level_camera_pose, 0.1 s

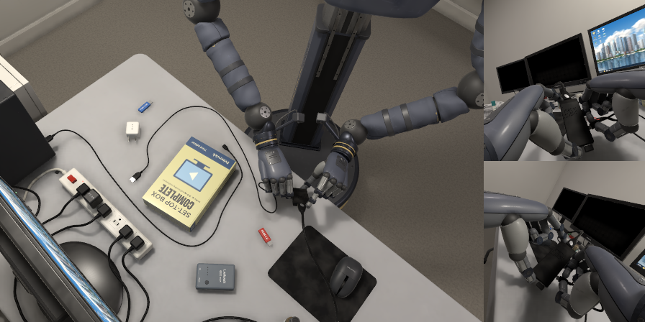R 186 981 432, 25 85 -47, 17 -51 -84, 0, tips 18 34 107, 19 55 108, 7 44 67, -10 42 59, -21 41 54. L 236 957 423, -60 61 -52, 4 67 74, 61, tips 14 5 124, 15 -97 125, 7 -45 63, -10 -43 56, -22 -42 51. Base. Camera 1028, 6 88 48, 100 -7 0
R547745358525585453517449416000t500500500i500500500m500500500r500500500l500500500 L559739356440561448504567574061t500500500i500500500m500500500r500500500l500500500 B500500500

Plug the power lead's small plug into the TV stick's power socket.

Rt500506497i501495498m500501499r500500499l500500499 L559739356440560448504568574046t502466501i502532500
